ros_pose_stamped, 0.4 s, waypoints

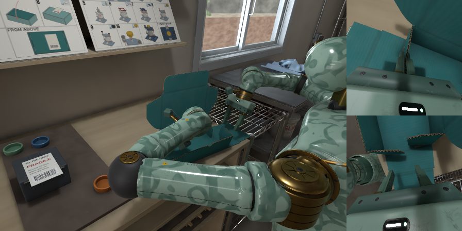R 468 -115 62, 6 37 -93, 99 -14 0, 56. L 553 162 29, 61 -1 -79, -2 -100 0, 2. Base. Camera 56 618 521, 64 -61 -47, -67 -74 5
right_pose: {position: {x: 0.4680, y: -0.1145, z: 0.0618}, orientation: {x: -0.741, y: -0.644, z: -0.144, w: 0.123}}
right_gripper: {position: 0.0556}
left_pose: {position: {x: 0.5527, y: 0.1616, z: 0.0289}, orientation: {x: 0.946, y: -0.007, z: 0.323, w: 0.005}}
left_gripper: {position: 0.0022}
base: {forward: 0.0000, left: 0.0000, turn_left: 0.000}

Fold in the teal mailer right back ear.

right_pose: {position: {x: 0.4581, y: -0.1094, z: 0.0583}, orientation: {x: -0.755, y: -0.629, z: -0.140, w: 0.125}}
left_pose: {position: {x: 0.5534, y: 0.1616, z: 0.0224}, orientation: {x: 0.950, y: -0.009, z: 0.313, w: 0.005}}
left_gripper: {position: 0.0000}
base: {forward: -0.0001, left: 0.0000, turn_left: 0.000}
